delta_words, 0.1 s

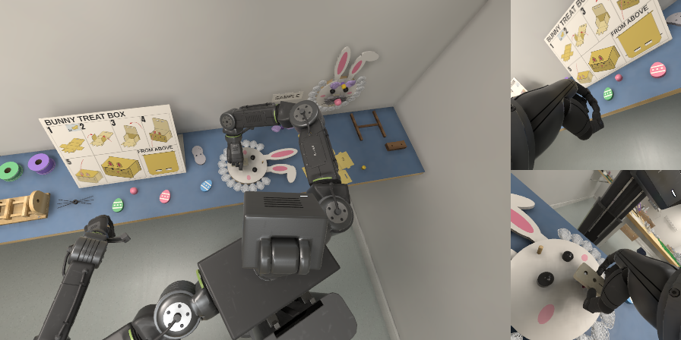R -4 974 462, 2 100 -3, 15 -3 -99, 15, tips 14 20 91, 15 57 92, 5 38 53, -8 36 47, -18 35 43. L -405 868 162, 0 100 0, 50 0 -87, 0, tips 14 -34 90, 17 -43 91, 6 -37 57, -8 -35 51, -18 -34 46. Base. Camera 1019, 6 91 41, 100 -7 0

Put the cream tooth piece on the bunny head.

R down 8 close 15t500508497i501491496m500500500r500500500l500500500 L right 0t501498499i500501499m500500500r500500499l500500499 B500500500
